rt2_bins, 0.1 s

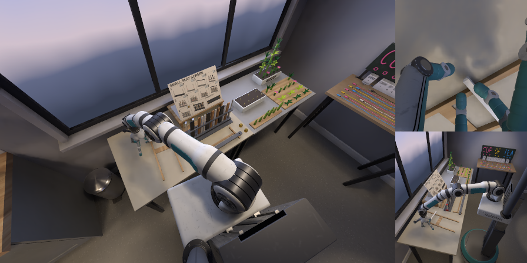R 678 313 50, 0 0 -100, 2 -100 0, 42, tips 0 -29 146, 112 -37 129, 17 23 147, -17 23 147, -113 -36 129. Base. Camera 8 161 1015, 50 -23 -83, -41 -91 0

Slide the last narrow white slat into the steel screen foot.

0 129 128 124 128 128 128 187 128 128 128 128 128 128 128 128 128 128 128 128 128 128 128 128 128 128
